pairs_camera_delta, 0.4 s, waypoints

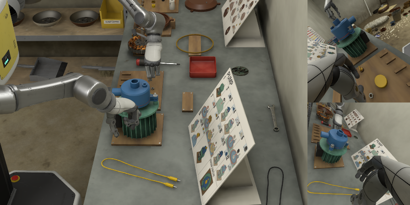R -97 83 1615, 5 81 59, 75 -42 52, 44, tips 14 21 134, 25 80 135, 6 81 135, -11 43 71. L -12 -105 2129, 4 81 58, 5 -58 81, 9, tips 17 -33 122, 18 -70 124, 7 -47 80, -11 -43 71. Base. Camera 1246, -4 -81 -59

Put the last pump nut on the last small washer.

R: position x=+0 y=+0 z=+0 rotation rx=+0.1 ry=+0.0 rz=+0.0 grip=+1 thumb thumb_x=+0 thumb_y=+0 thumb_z=+0 middle middle_x=+0 middle_y=+0 middle_z=+0 ring ring_x=+0 ring_y=+0 ring_z=-1 | L: position x=+8 y=+15 z=+30 rotation rx=+0.8 ry=+10.8 rz=+7.1 grip=-1 thumb thumb_x=+0 thumb_y=+0 thumb_z=+0 index index_x=+0 index_y=+0 index_z=+0 middle middle_x=+0 middle_y=-1 middle_z=+0 ring ring_x=+0 ring_y=+0 ring_z=-1 | base forward=+0 left=+0 turn_left=+0.0
